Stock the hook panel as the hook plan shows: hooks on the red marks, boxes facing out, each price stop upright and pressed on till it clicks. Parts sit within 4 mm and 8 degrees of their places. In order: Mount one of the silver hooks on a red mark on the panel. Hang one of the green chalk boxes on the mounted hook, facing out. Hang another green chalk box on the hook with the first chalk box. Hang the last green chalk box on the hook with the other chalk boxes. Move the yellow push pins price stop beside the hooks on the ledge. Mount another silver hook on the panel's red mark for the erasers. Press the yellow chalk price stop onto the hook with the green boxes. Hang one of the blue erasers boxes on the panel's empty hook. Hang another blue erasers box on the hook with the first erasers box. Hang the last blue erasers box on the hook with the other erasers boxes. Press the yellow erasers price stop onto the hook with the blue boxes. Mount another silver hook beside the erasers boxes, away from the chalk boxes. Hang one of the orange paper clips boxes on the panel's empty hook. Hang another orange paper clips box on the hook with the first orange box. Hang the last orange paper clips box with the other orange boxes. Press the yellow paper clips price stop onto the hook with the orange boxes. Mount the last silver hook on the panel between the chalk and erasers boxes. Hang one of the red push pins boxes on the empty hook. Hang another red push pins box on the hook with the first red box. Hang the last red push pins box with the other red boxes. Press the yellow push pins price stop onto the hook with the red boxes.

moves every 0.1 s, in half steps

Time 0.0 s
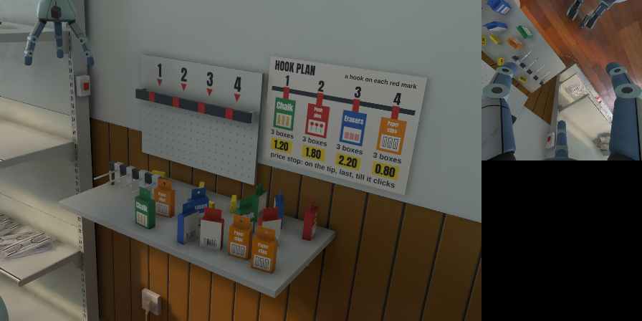C519 R389545554500600501402500519142t500418647i571541647m429541647e365498472

hold
B502498497
B508493490
B515486480
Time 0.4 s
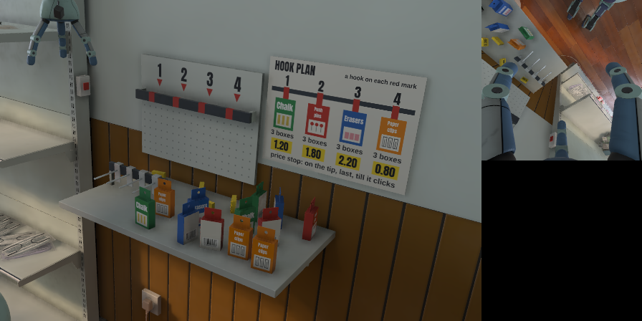C519 R393545554501600501402500520142t500418647i571541647m429541647e366498473

B522480471
B528474462
B533469456
B536465452
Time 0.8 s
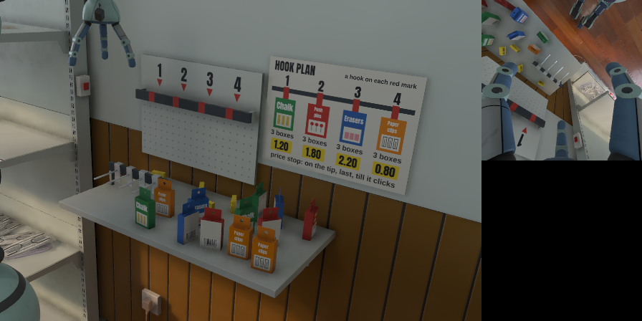C519 R419545560500600501405500532142t500418647i571541647m429541647e381498481

B537464449
B537464449
B535466452
B532469456
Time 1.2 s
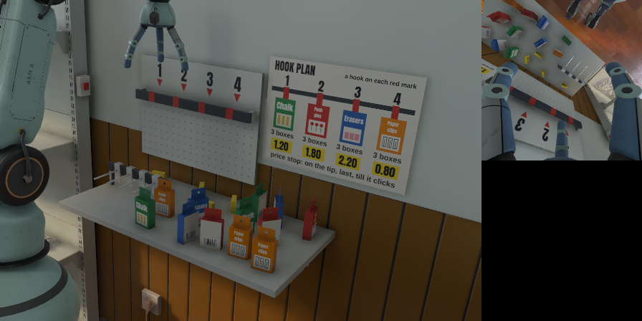C519 R453545562500600501411500546142t500418647i571541647m429541647e404498489

B528473461
B523478469
B516485478
B509493488
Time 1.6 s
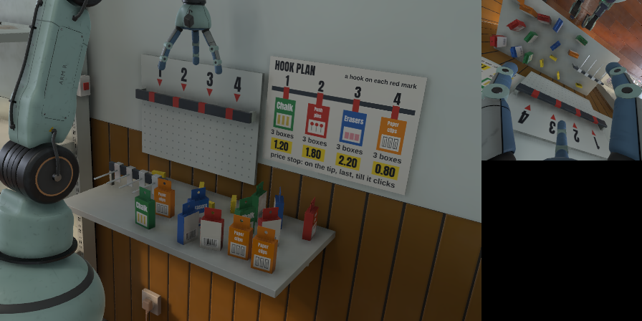C519 R473545561500600501415500553142t500418647i571541647m429541647e419498493

hold
hold
hold
hold
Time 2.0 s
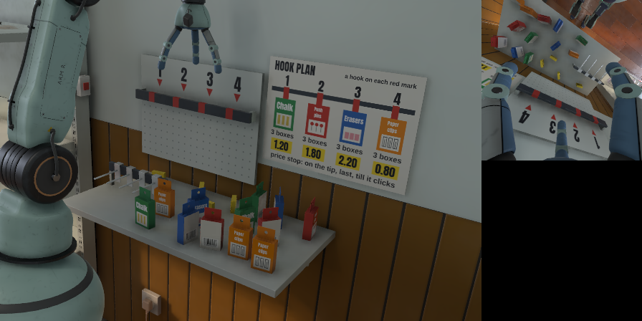C519 R472545561501600501415500553142t500418647i571541647m429541647e419498493

hold
hold
hold
hold
hold
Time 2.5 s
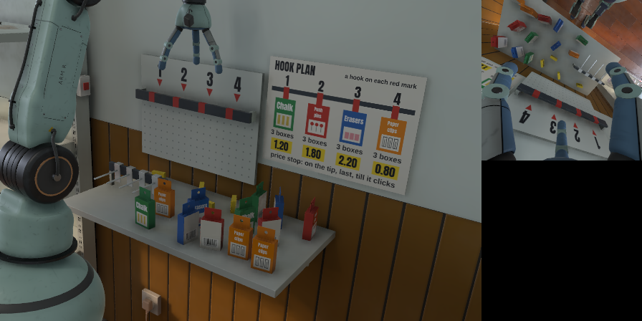C519 R472545561500600501415500553142t500418647i571541647m429541647e420498493

R491512506500506500500t500512500i490494500m510494500
R481524515502514498500
R471534521502522498500t500511499i491495499m509495499
R462544525502528498500t500507499i491495499m509495499
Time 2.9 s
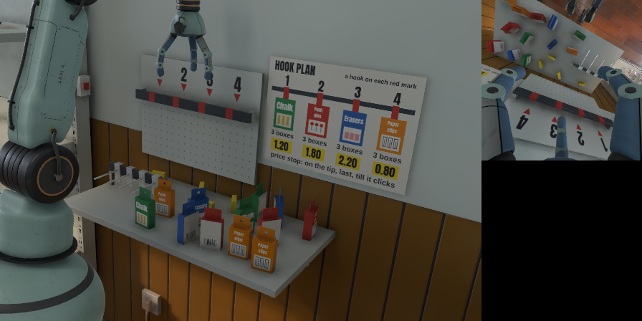C519 R468551564501600501423500563122t500431647i560534647m440534647e418498493

R455554532504532499500t500506500i490495500m510495500
R450562537506536499500t500505500i490494500m510494500
R450564539506540499500t500506500i489494500m511494500
R448564539506540499500t500507500i490494500m510494500
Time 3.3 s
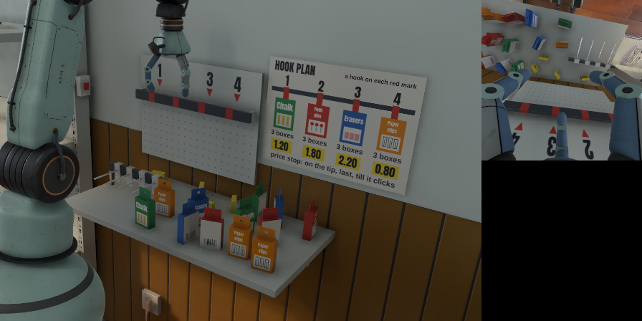C519 R457564573503600505443498582097t500439646i547527647m453527647e416497492

R448566539506540499500t500508500i490494500m510494500
R448566539508540500500t500508500i490494500m510494500
R446568538508540500500t500509500i490494500m510494500
R446566538508540502500t500509500i490494500m510494500
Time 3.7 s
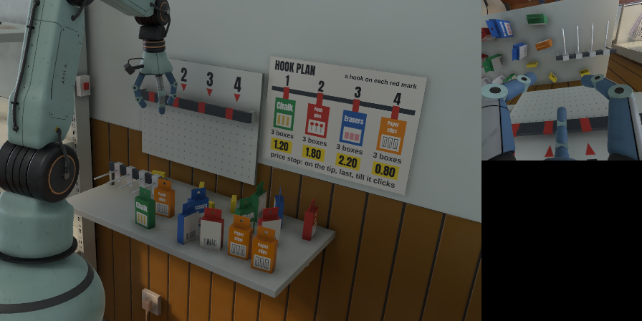C519 R446579581506599508470494595072t500449647i536520647m464520647e415498495

R446566538508540502500t500510500i491495500m509495500
R448566539508540502500t500512500i495497500m504497500
R448566539510540502500t500512500i496498500m504498500
R448566539510540502500t500505500i499499500m501499500
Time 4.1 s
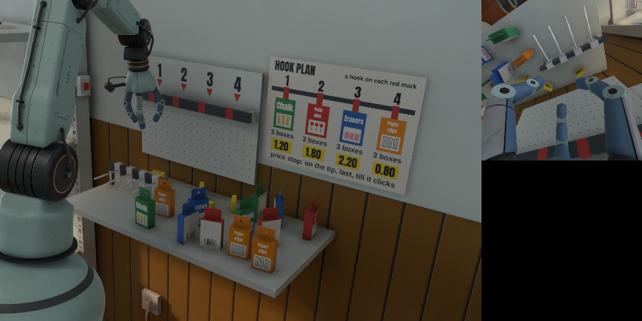C519 R434593590508599512500488599052t500463647i529516647m471517647e415500502

R448566539510540502500t500506498i488493496m512493496
R447566541512540502500t500504500i499500500m501500500
R448568539512540502500t500508499i492496498m508496498
R448568537512538502500t500502501i505503502m495503502
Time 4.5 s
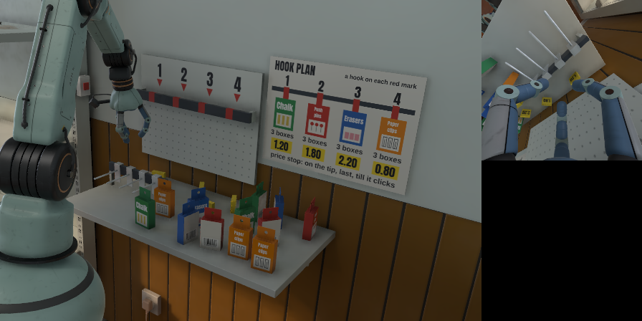C519 R423608598511598516529481594039t500470646i522513645m477513645e413503511

R452562535512534502500
R459558533510532502500t500498501
R468550526508526502500
R475542522508520502500
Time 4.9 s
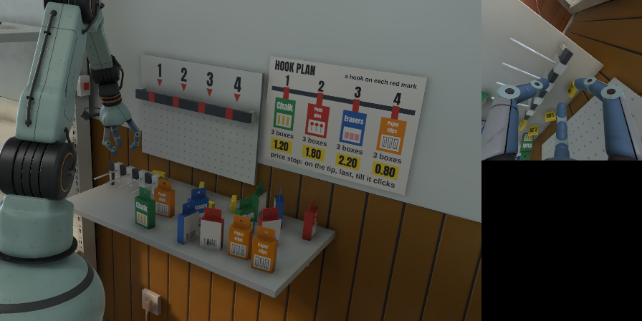C519 R415620605514597519549476584047t500468647i527516647m473516647e410508521

R483530515506514503500
R490520508504508503500
R495510503
hold
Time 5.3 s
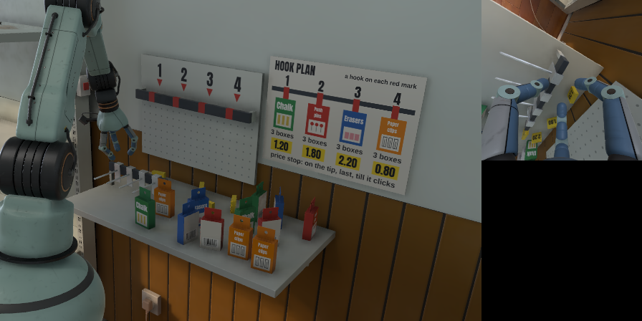C519 R412624607514597521554475581047t500468647i527516647m472516647e409511525

hold
hold
R502512502502498498500
R501526504
R501534506500498500500
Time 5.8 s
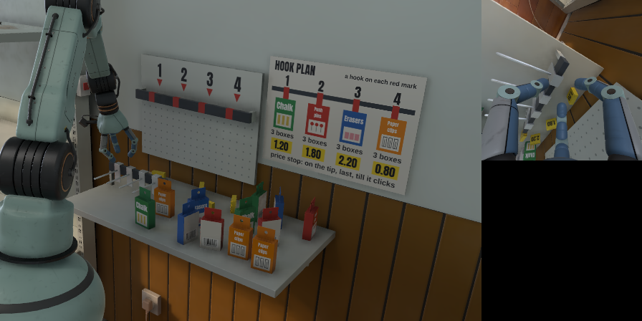C519 R413626607514597522553474581047t500468647i527516647m472516647e409511526

R503536507500498500500
R505530507
R503522505
R502510502
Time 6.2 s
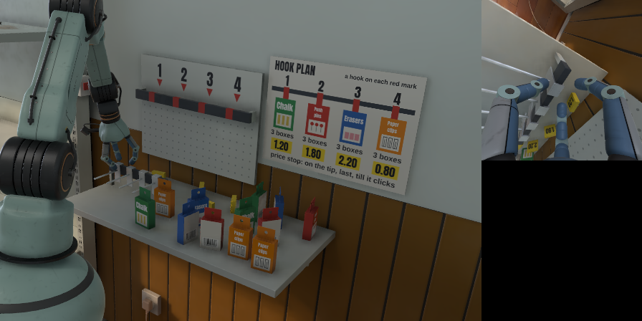C519 R413633609514597522552474581047t500468647i527516647m472516647e409514530

hold
hold
Rt500505500i495497500m505497500
hold
Rt500505500i495497500m505497500
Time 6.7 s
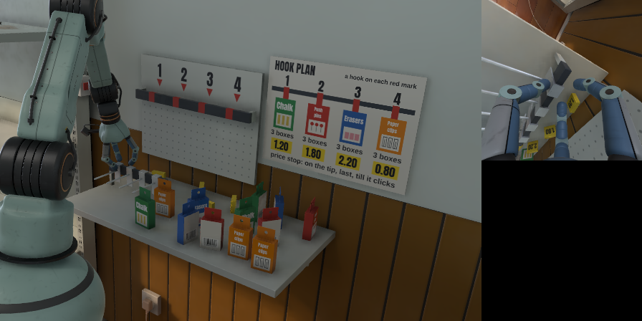C519 R413633609514597522552474581041t500471647i524514647m475514647e409515530

Rt500499500i495497500m505497500
Rt500499500i495497500m505497500
Ri495497500m505497500
Ri495497500m505497500
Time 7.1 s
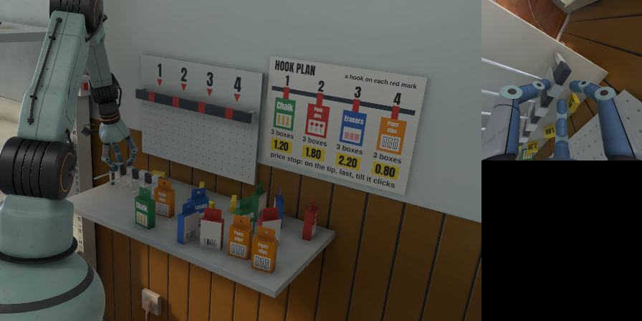C519 R413633609514597522552474581032t500471647i519511647m481511647e409515530

Ri495497500m505497500
Ri495497500m505497500
Ri495497500m505497500
Ri495497500m505497500
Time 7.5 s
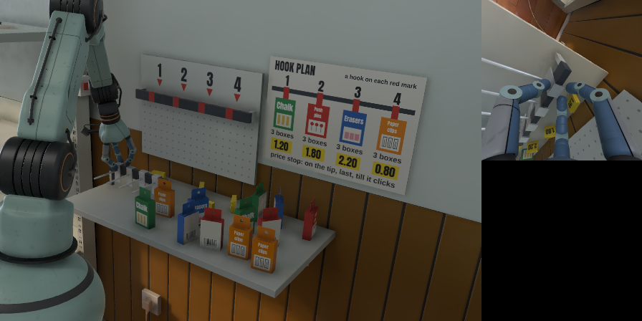C519 R413633609514597522552474581024t500471647i513508647m487508647e409515530

Ri495497500m505497500
Ri495497500m505497500
Ri494497499m506497499
Ri494497499m506497499
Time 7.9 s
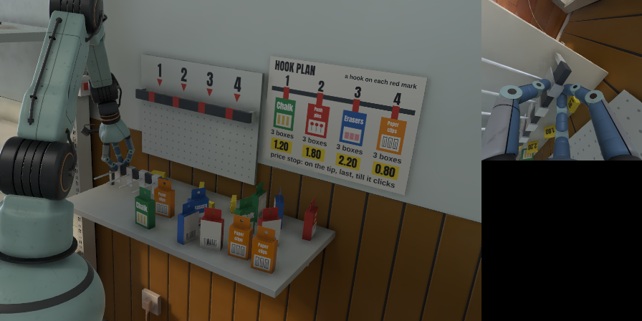C519 R413633609514597522552474581015t500471647i508505647m492505647e409515530

Rt500505498i494496496m506496496
Rt500511496i489493492m511493492
Rt500515495i484491488m516491488
hold
hold
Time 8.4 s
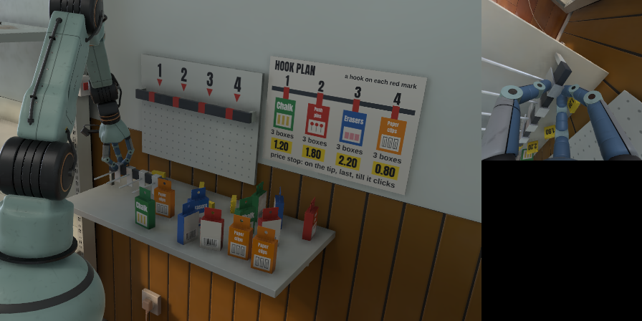C519 R413633609514597522552474581011t500473646i505503646m494504646e409515530

R500492500
R500478500
R500466500
R502460500
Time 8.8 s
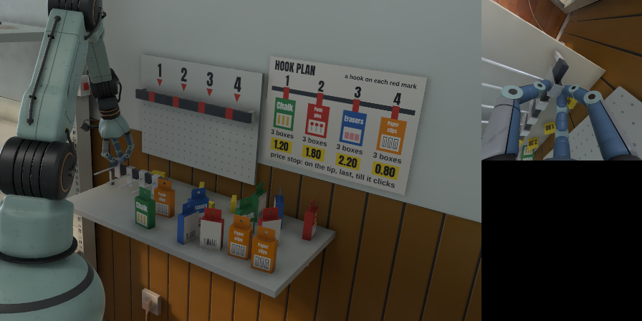C519 R413628609514597522552474581011t500473646i505503646m494504646e409513528

R500458498500498500500
R499456496498500502500
R501448494495500503500
R505438497493500505500
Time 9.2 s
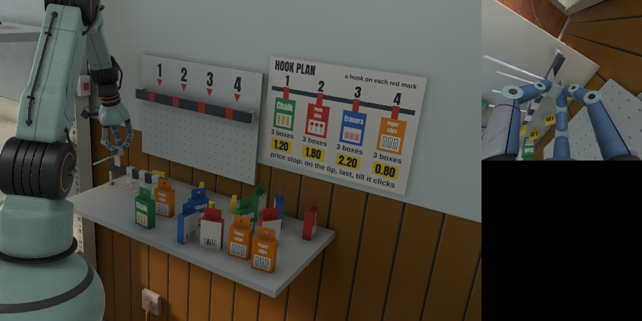C519 R413618608512597520552477582010t500473646i505503646m494503646e410510523

R513420505493500503500t500513495
R525400517493500503500
R535388527
R542388535498500502500
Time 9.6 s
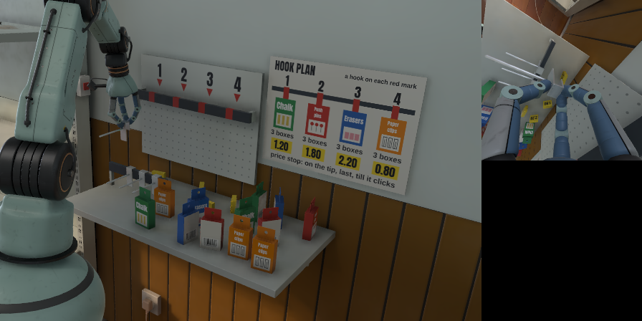C519 R419596612510598517552481583010t500473646i505503646m494503646e411507519

R545390541
R546394546
R548406548
R547428550500502498500
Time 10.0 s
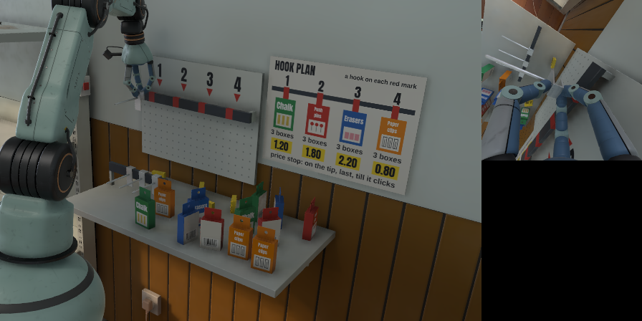C519 R429574621510598516552481583010t500473646i505503646m494503646e414510523

R540450547
R528474536502500498500
R516490522
hold
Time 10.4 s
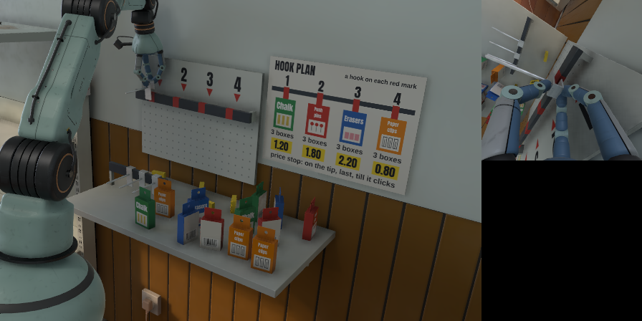C519 R435569627510598517553480583010t500473646i505503646m494503646e416516531

hold
hold
R502502502
R503504505
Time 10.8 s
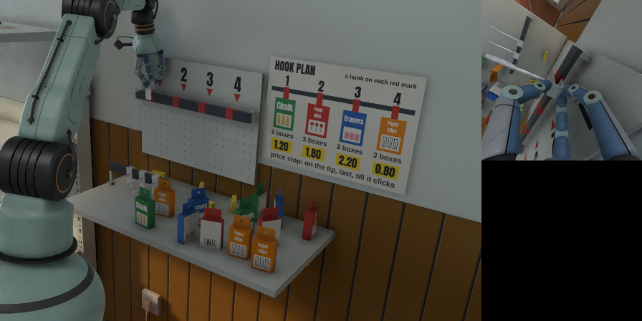C519 R435569628511598517553480583010t500473646i505503646m494503646e416516531

R505504507
R506504509
R506506509502500500500
R504506509
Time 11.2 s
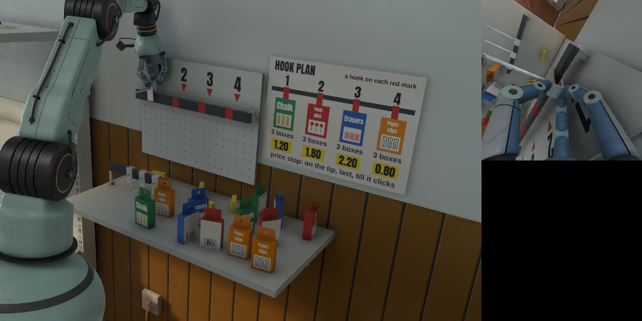C519 R436570630510598518553479583010t500473646i505503646m494503646e417518533

R505504507
R505506507
R503508505
R502512502
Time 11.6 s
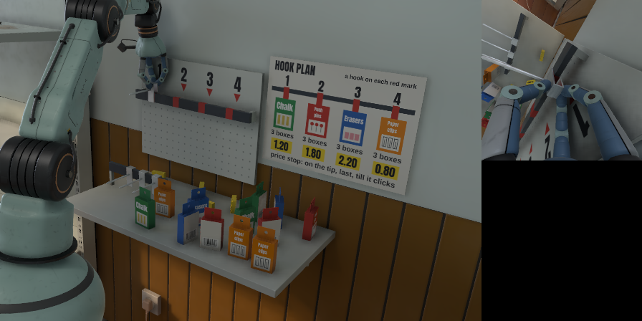C519 R437571631510598518553479583010t500473646i505503646m494503646e417519534

R500512500502500498500
R500512500
R500510500
R502512500
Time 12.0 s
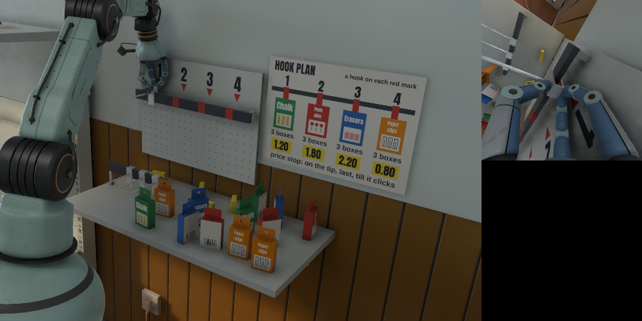C519 R437574631511598519552478582010t500473646i505503646m494503646e417518533

R500512500
R500510500
R500510502
R500512502502500498500
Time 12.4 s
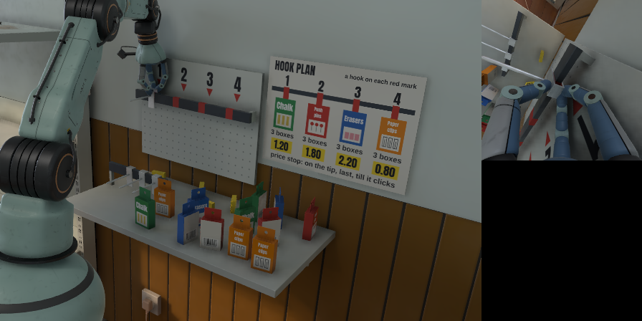C519 R436576631511598519552478582010t500473646i505503646m494503646e417518533

R500512500
R500512500
R502512500
hold
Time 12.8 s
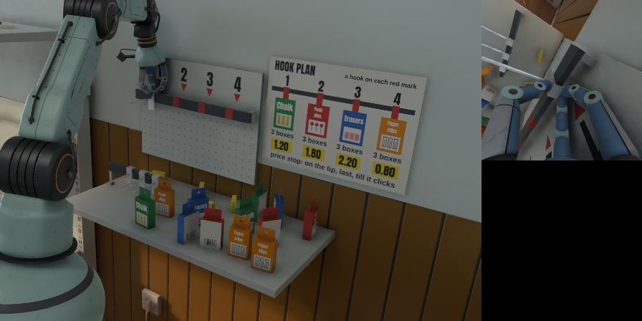C519 R436578631512597520552476582010t500474646i505504646m494504646e417517532

hold
hold
R500504500502500498500i486491490m514491490
R498504498505500497500t500510497i493495494m507495494
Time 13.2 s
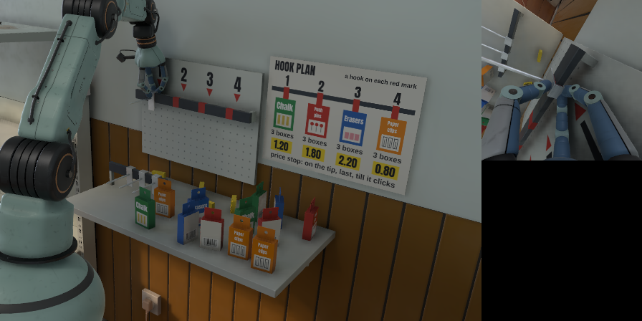C519 R436578631513597522552475582010t500474646i506504646m494504646e417516531

R495502495507500495500t500504499i507504499m493504499
R494496491509500494500t500499501i516508501m483508501
R492484488507500495500i518508501m482508501
R491470482t500497501i517506501m483506501
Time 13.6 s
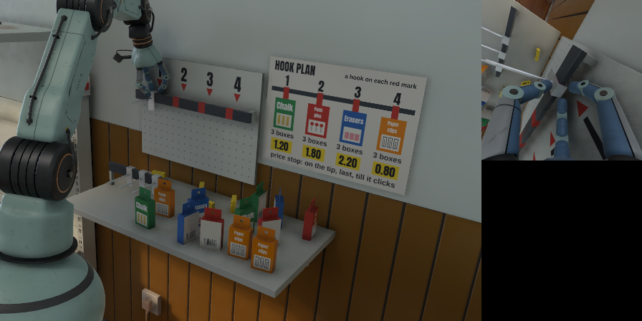C519 R435576629516595527551469580033t500474647i520512646m480512646e415512526

R494468458501500504500t500499500i509504500m492503500
R497476430498502508500i502501500m498501500
R506500405498502512500m502500500
R515528391495502515500i498499500
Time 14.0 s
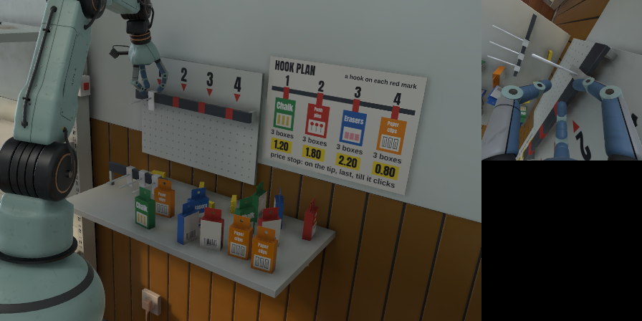C519 R435574612510596526554473580040t500473646i525514646m476514646e415505513

R522546390493500517500
R523554392493500517500
R523560394493502515500
R523562394495502515500
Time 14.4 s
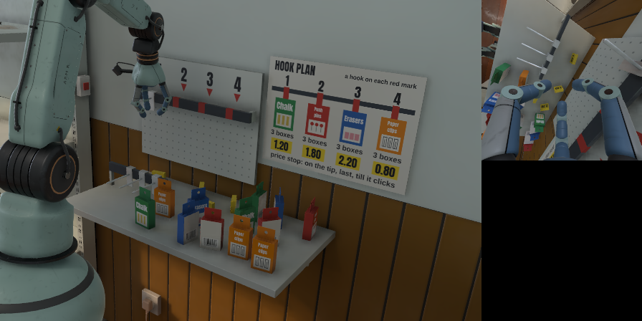C519 R440586589499597522557482580038t500473646i524514646m477514646e416499498

R524562397495502515500
R526562397495500515500
R525564395495500515500
R524564397497502516500
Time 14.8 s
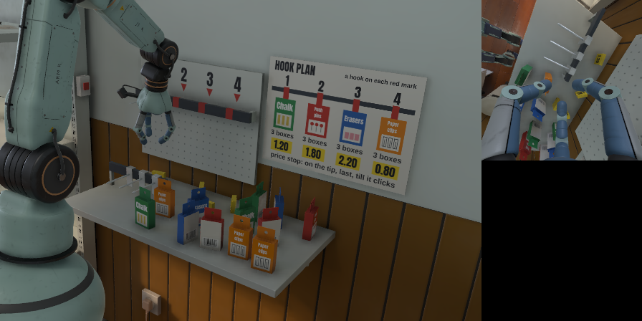C519 R445600566488597520559491580038t500473646i524514646m477514646e415496489

R524566397497502516500
R522566400499502514500
R519560414499500514500
R516554428498500512500
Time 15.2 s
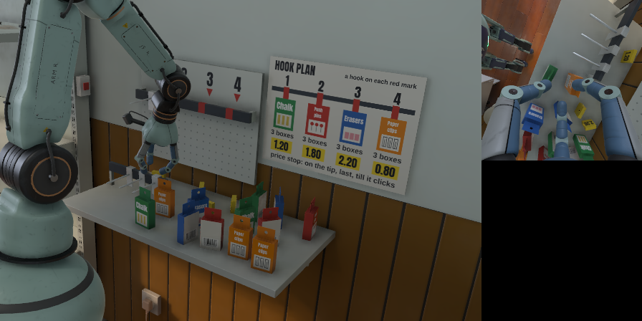C519 R449614546477595521560497580038t500473646i524514646m477514646e416496488

R509540453498500508500
R503528474
R500514488
R499504496498500500500
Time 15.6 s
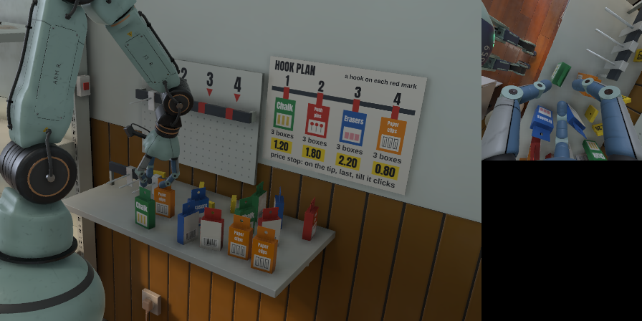C519 R450619541474594520561499580038t500473646i524514646m477514646e419497490

hold
hold
R499510504t500506500i495498500m504497500
R497522506t500502500i499499500m501499500
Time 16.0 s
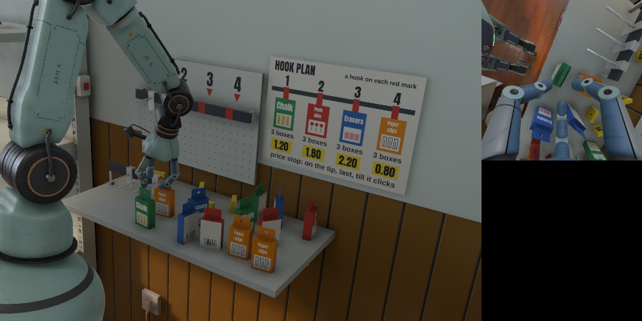C519 R450620541474595520561500580034t500476647i522513646m478513646e420497490

R495530507t500505498i494497498m506496498
R493530507t500505500i496498500m504498500
R493526505t500504501
R495518503i498499501m502499501
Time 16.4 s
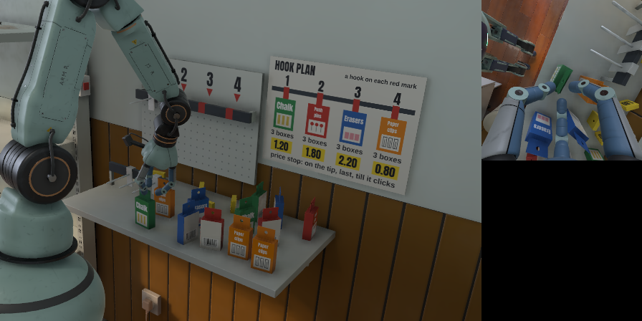C519 R449626542474595520561500580025t500480647i518511646m482511646e423499494

Rt500503500i497498500m503498500
Rt500501499i498499500m502499500
R500500500t500505498i495497498m505497498
Rt500501500i498499500m502499500
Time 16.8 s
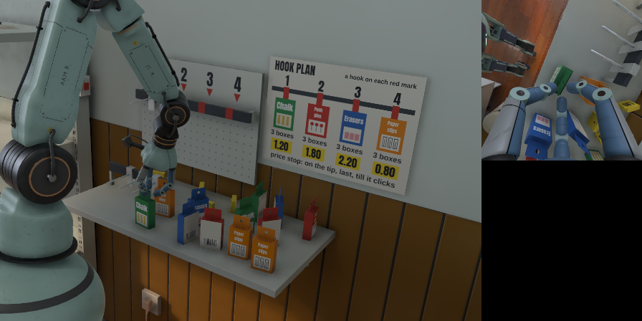C519 R448627542474595520561500580017t500484646i514509646m486508646e424499495

Rt500503499i497498498m503498498
Rt500503501i498499501m502499501
hold
Rt500503501
Rt500504500i497498500m503498500
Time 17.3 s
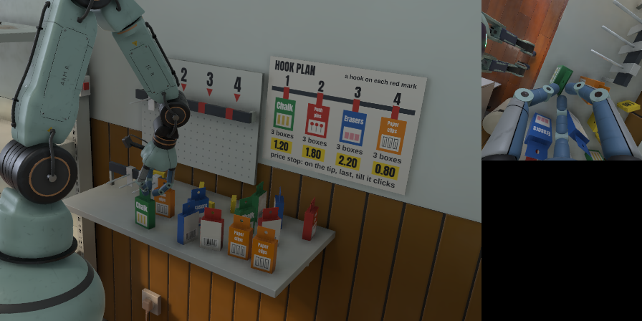C519 R448627542474595520561500580012t500487647i512507646m488507646e424499495

Rt500505500i496498500m504498500
Rt500505500i496498500m504498500
Rt500505500i496497500m504498500
Rt500499500i496497500m500499500
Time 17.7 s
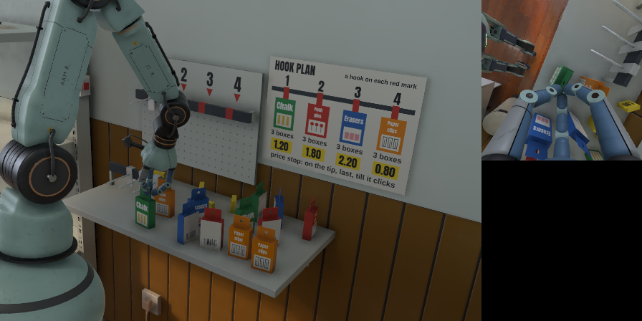C519 R448627542474595520561500580004t500491647i509506647m491506647e424499495

Ri495496500m499500500
Rt500503499i498498499m502498499
Rt500509496i494496495m508496496
Rt500513494i490493492m512493493
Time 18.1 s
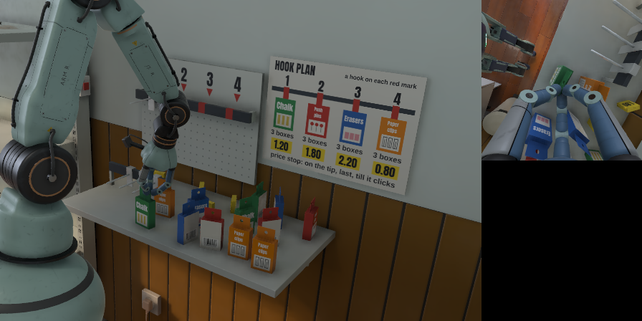C519 R448627542474595520561500580002t500491647i507505647m492505647e424499495

Rt500513493i487491490m514491491
R500496500m512491492
R500484502
R499468506i488491492
